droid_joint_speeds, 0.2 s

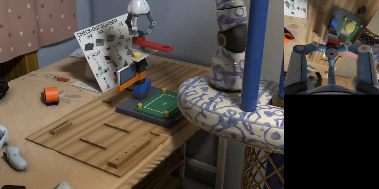R joints 29 17 25 105 -9 60 -169, 481 -63 311, 0 -1 -100, -98 21 0, 30, tips 0 -22 133, 19 12 133, -20 11 133. Torso joints 572. Base. Camera -429 1369 829, 48 -77 -42, -85 -53 -1

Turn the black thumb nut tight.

[0.00, 0.00, 0.00, 0.00, -0.01, 0.01, -0.06, 0.90, 0.000, 0.001, -0.008, -0.012, -0.011, -0.015, 0.015, -0.008, -0.015, 0.000, 0.000, 0.000, 0.00]
